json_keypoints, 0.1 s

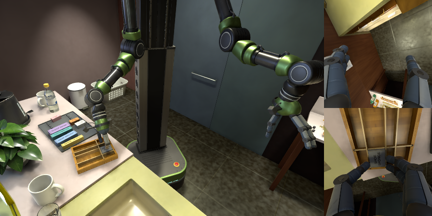R 309 -393 71, -1 0 -100, -98 -22 1, 36, tips 0 -27 145, 12 26 147, -12 26 147. L 727 221 305, 48 0 -88, -88 0 -48, 126, tips 0 75 145, 12 -74 147, -12 -74 147. Base. Camera 1002 -383 711, -78 32 -54, 35 94 6
{"right": {"points": [310.1, -393.0, 191.0, 336.2, -386.6, 70.8, 281.9, -398.8, 71.2], "thumb": [0.0, -27.0, 145.2], "index": [11.5, 25.7, 146.6], "middle": [-11.5, 25.8, 147.0]}, "left": {"points": [669.9, 220.6, 410.0, 663.0, 220.6, 269.7, 791.4, 220.6, 339.4], "thumb": [0.0, 75.2, 145.4], "index": [11.5, -74.1, 146.5], "middle": [-11.5, -74.1, 146.5]}, "base": [0.0, 0.0, 0.000]}

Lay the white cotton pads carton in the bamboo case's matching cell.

{"right": {"points": [303.5, -395.7, 195.5, 325.3, -387.2, 75.3, 279.2, -403.7, 75.7], "thumb": [0.0, -24.0, 145.2], "index": [11.5, 22.7, 146.6], "middle": [-11.5, 21.8, 147.0]}, "left": {"points": [669.5, 220.9, 410.1, 662.8, 220.9, 269.8, 791.1, 220.8, 339.7]}, "base": [-0.2, -0.1, 0.000]}
